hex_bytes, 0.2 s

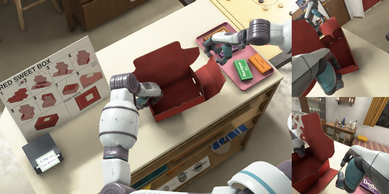R 298 1469 1056, -25 93 -25, -68 1 73, 9, tips 23 37 134, 26 79 136, 9 54 88. L 27 1585 896, -4 100 -2, -85 -5 -53, 0, tips 22 -44 132, 27 -72 134, 9 -56 77. Base. Camera 1627, 1 86 51, 100 -1 0

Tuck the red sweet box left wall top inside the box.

80F8097D2800800800F1980080080080080080080080080D800800800800800800FFF800800800800800800800800800800800800
